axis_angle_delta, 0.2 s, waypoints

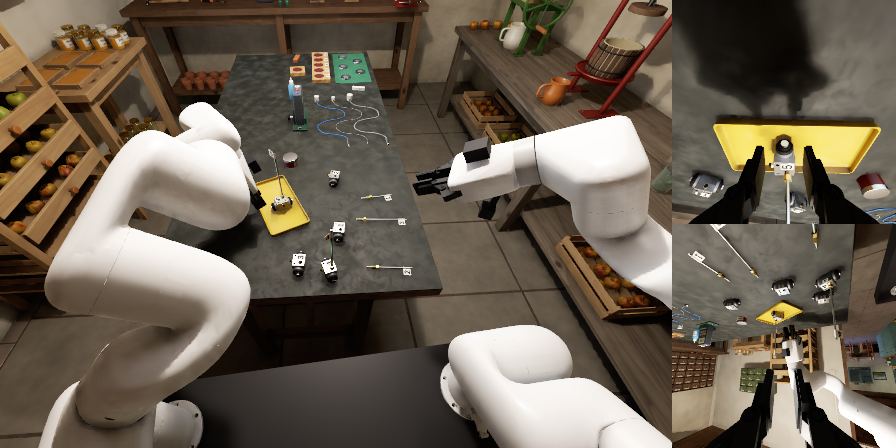R 367 -246 276, 43 70 -57, -86 52 0, 20. L 572 140 83, 7 -24 -97, 94 34 -2, 39. Camera -26 -10 661, 63 -8 -77, -13 -99 0

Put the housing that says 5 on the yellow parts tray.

right position: 0.0 0.0 0.0; rotation: 0.12 -0.57 -0.81 0.1
left position: -1.0 2.5 2.7; rotation: 0.13 0.95 -0.30 0.3
